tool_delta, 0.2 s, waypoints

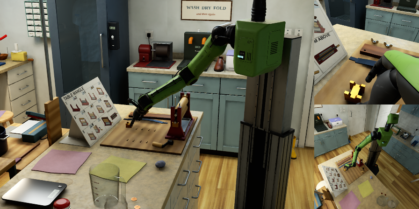R -146 847 2054, -45 89 9, 18 0 98, 29, tips 15 16 124, 15 77 125, 6 43 74, -10 40 66. Base. Camera 889, 0 34 94, 100 1 0

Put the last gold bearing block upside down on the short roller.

R500500512500497500499t500500500i500499500m500500499r500500500 B500500500
